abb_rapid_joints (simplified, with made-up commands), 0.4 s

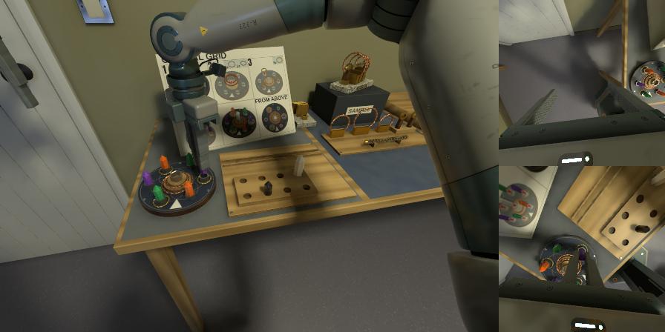R joints 127 11 -113 94 -54 76 -49, 557 12 67, 0 0 -100, -87 -50 0, 15. L joints 135 41 -121 68 -60 104 -158, 639 405 213, 0 0 -100, 0 -100 0, 128. Torso joints 459. Base. Head -12 38. Camera 140 -16 369, 77 -17 -62, -21 -98 0
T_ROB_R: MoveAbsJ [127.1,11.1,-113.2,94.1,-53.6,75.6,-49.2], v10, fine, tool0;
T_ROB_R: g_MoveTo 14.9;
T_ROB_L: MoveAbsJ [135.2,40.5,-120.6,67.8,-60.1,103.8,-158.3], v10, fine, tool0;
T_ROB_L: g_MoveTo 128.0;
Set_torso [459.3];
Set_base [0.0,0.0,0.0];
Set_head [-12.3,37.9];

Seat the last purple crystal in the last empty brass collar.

T_ROB_R: MoveAbsJ [126.8,11.1,-113.3,94.2,-54.0,75.1,-49.0], v10, fine, tool0;
T_ROB_R: g_MoveTo 0.0;
T_ROB_L: MoveAbsJ [135.2,40.5,-120.6,67.6,-60.0,103.9,-158.4], v10, fine, tool0;
Set_base [-0.1,-0.2,0.0];
